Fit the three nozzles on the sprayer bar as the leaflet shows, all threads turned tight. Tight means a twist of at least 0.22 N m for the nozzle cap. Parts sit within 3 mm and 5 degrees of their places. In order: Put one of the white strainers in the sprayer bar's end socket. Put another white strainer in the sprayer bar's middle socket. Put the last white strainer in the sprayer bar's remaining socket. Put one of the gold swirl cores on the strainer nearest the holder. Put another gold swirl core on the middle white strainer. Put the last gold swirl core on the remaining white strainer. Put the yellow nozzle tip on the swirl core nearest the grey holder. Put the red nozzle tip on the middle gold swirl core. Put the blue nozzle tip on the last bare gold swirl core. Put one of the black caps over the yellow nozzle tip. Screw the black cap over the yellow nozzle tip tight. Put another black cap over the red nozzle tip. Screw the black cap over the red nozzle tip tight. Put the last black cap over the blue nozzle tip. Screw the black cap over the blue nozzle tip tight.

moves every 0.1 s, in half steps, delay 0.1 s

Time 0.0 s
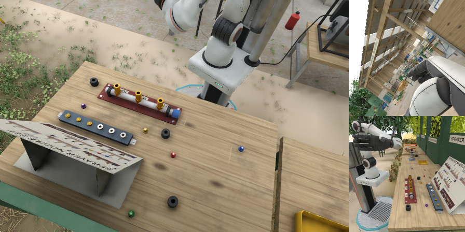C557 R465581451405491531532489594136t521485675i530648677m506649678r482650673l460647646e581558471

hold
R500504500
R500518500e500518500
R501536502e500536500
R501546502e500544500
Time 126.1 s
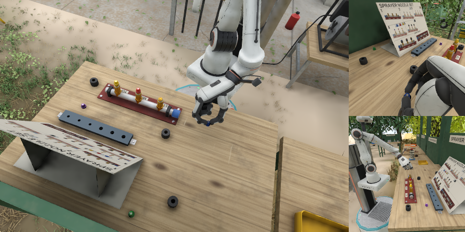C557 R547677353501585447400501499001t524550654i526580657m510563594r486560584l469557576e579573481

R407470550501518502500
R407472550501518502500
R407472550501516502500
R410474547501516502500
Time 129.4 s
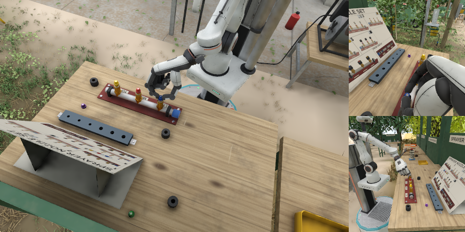C557 R501671377486585449404500527001t525549654i526580657m510563594r486560583l469557576e588575487

Ri500502500
Rt500498500i500502500
Rt500497500i500503500
Rt500493501i499507500m500500502r500499502l500500501
Rt499490501i498511500m500499506r500499503l501498503
Rt500495500i499508500m499499508r500501505l501497504
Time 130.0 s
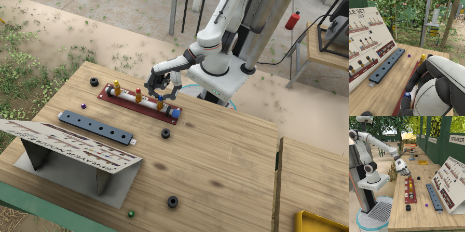C557 R501671377486585449404500527007t524545654i526585657m510563595r486559584l469557576e588575486

Rt500500499i500503500m499500507r500501505l501498504
Rt500502500i500499500r500500503
Rm500500502r499500503l501500502
Rm500500502r500499502l501500502
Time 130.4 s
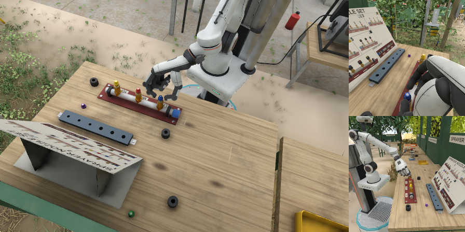C557 R501671376486585449404500527015t524541654i525593657m509562604r486559590l470554581e588575486

Rr500499502
Rl500501502
R499498503t500497500i500503500r500499502
R499488503504492499500t499491500i499508500
R500478500509484497500r500499501
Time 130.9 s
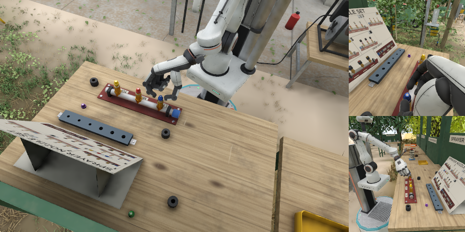C557 R501671377487585450403500526017t524540655i524594657m509562605r486558593l470555584e589575487

R501476485516472497500
R504482469522460497500
R510496446529450499500
R515514425535442503500
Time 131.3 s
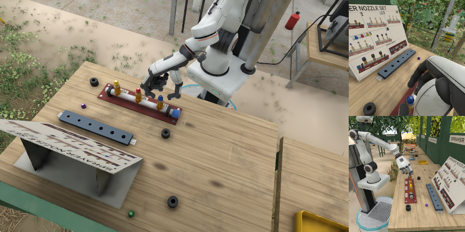C557 R502667372500592460400501502027t523533655i523600657m509562606r486557594l470555585e589575485

R520532413536438507500
R521544411535438510500
R520552426529444511500
R517554444523450513500
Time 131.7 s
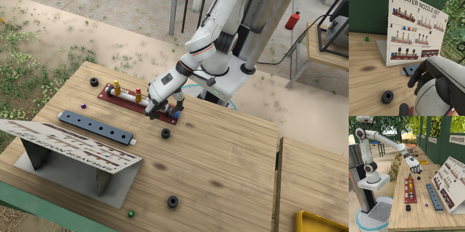C557 R507675355506599489409501458027t523533655i523600657m509562606r486557594l470555585e578573469

R511546471514464510500
R505534490506478506500
R501520502501490504500
hold
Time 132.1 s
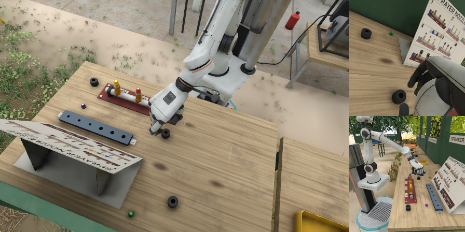C557 R509685350501600501422501438027t523533655i523600657m509562606r486557594l470555585e573574458

hold
R501498502
R501500502500500500500
R499506498
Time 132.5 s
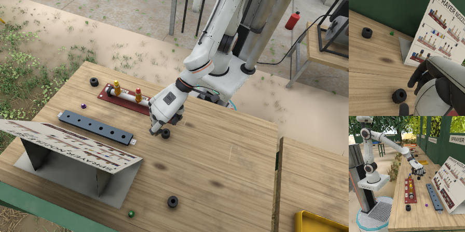C557 R509685350501600500422501438027t523533655i523600657m509562606r486557594l470555585e573574458

R496516495t500501500i500499500
R494524494
R493528492
R496524495
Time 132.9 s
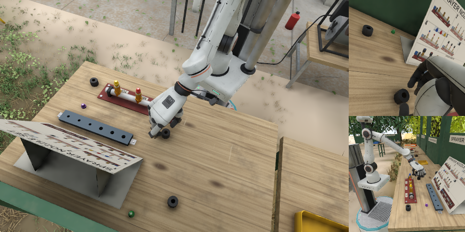C557 R508689349501600501422501438026t523534655i523599657m509562606r486557594l470555585e572574455

R500520500
R501512502
R501508502
R501504502
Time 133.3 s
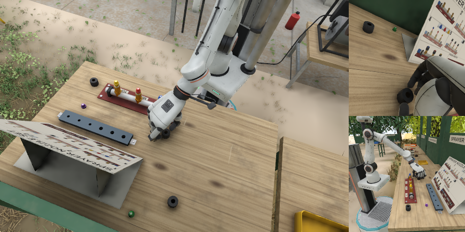C557 R508693348501600501422501438026t523534655i523599657m509562606r486557594l470555585e570575452

hold
hold
Rt500503500i500498500
Rt501506500i501494500
hold
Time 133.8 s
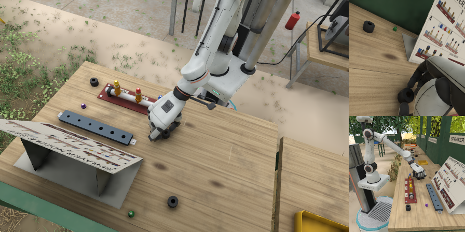C557 R508694348501600500422501438023t523535655i524598657m509562606r486557594l470555585e570575452

Rt501504500i501494500
Ri500494500
Rt500499500i500499500
Rt499500499i500498498m500500499r500500499
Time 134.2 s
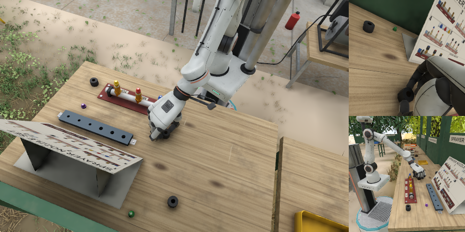C557 R508694348501600500422501438016t524539655i524592657m509562605r486557594l470555585e570575452

Rt500503498i501495497m500500496r500500496l500501497
Rt500506497i501493497m500500495l501501496
Rt501506498m500500495r500500496l501501496
Rt501508498i501493498m500500495r500500496l501501496
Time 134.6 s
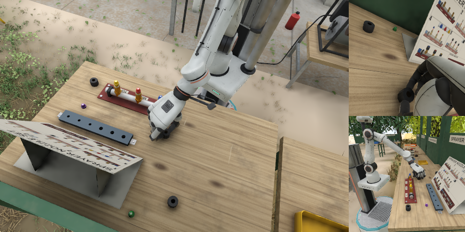C557 R508694348501600500422501438015t524540654i525590656m509562601r486557590l470556581e570575452

Rm500500496r500500496
Rm500500496r500501496l500501497
Rm500500496r500501496l500501497
R499492503m500500496r500501496l500501497
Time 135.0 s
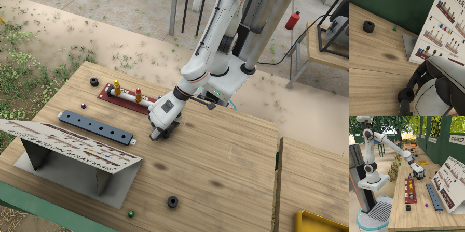C557 R508694348501600500422501438015t524540654i525590656m509562595r486558585l470558577e570575452

R499484503m500500496r499501496l500501497
R499474503500492500500
R499464503500480500500m500502498r499502498l500501498
R494454506500472500500
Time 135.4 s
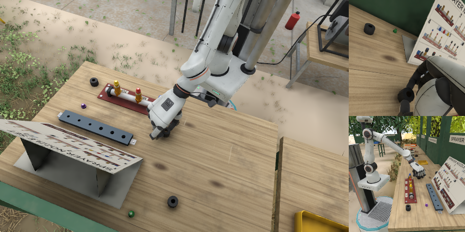C557 R508690348501600501424501435015t524540654i525590656m509562591r486559581l469559573e571574454

R489452512500472500500
R486454515499472498500
R482454516499472498500
R479456520500472500500
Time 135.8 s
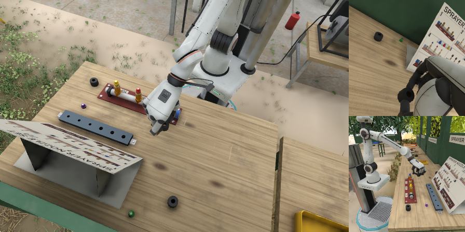C557 R505680351501600501440501420016t524540654i525590656m509564590r485560580l469559572e572573459

R478456522500472500500
R473458526499470498500
R466456530499468498500
R461456536500466500500
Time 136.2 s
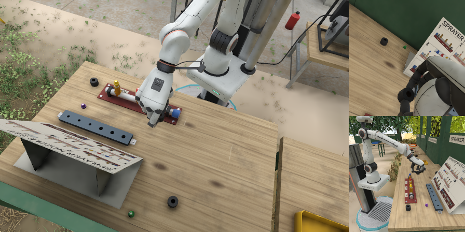C557 R500671355501600500459501409016t524540654i525590656m509564590r485560580l469559572e572573462

R455456542500460500500
R448460547500456500500
R441464551501454497500
R434464560501448497500
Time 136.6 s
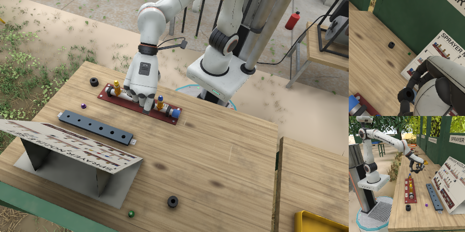C557 R490662364500600499489499401016t524540654i525590656m509564590r485560580l469559572e569574461

R429468566502446499500
R427476566504448499500
R425484567504448499500
R427494566503448497500
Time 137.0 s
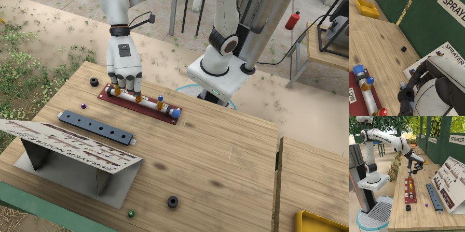C557 R476655375500600498524499403016t524540654i525590656m509564590r485560580l469559572e554577456

R431502565503450497500
R439512556506456498500
R450520546506458498500
R462528538504462499500
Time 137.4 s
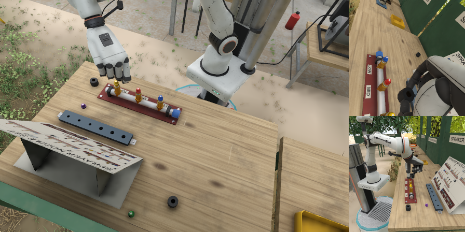C557 R460655389501600498560498420016t524540654i525590656m509564590r485560580l469559572e534587452

R473536528504468499500
R486536515506476500500
R496534506506484500500
R501524504
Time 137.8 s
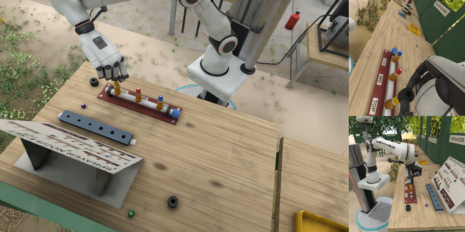C557 R454662393501600499576498435016t524540654i525590656m509564590r485560580l469559572e523596449

R503512503
hold
hold
hold
hold
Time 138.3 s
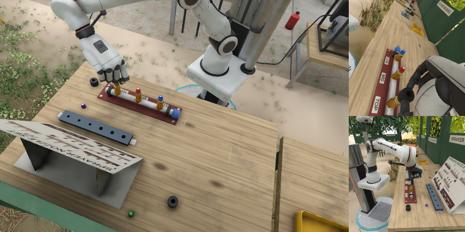C557 R454665394501600500577499436016t524540654i525590656m509564590r485560580l469559572e522597448

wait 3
R504502501
R504506501
R503508501
R503508501
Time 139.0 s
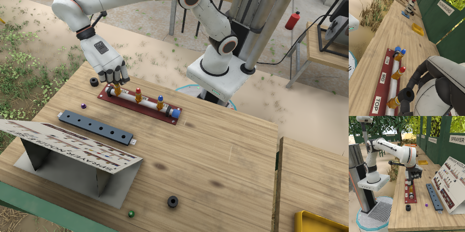C557 R455666394501600500577499436016t524540654i525590656m509564590r485560580l469559572e522597448

R503510501
R502510499
R501510502
R501510502
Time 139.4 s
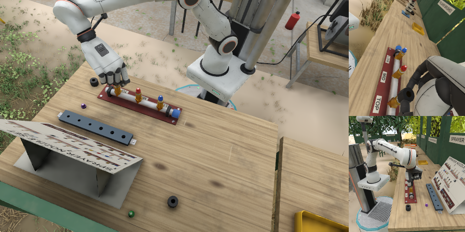C557 R455668394501600500577499436016t524540654i525590656m509564590r485560580l469559572e522597448

R503510501
R502508499498498501500
R502508499
R503508501t502507498m500500499r500501499
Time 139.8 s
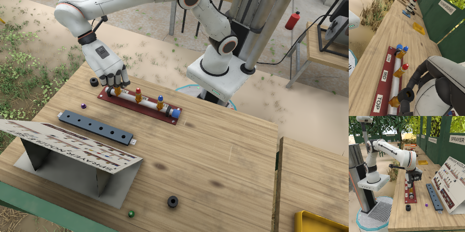C557 R455671393501600500578499437016t524540654i525590656m509564590r485560580l469559572e521597448

R503508501
R501506502
R501506502
R503504501
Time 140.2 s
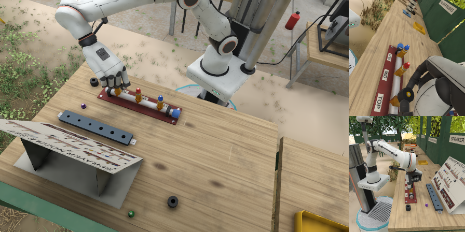C557 R455673394501600500578499437016t525540654i525590656m509564589r486561579l469559572e521597448

R503504501
hold
R503498501
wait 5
R501498502500524500500
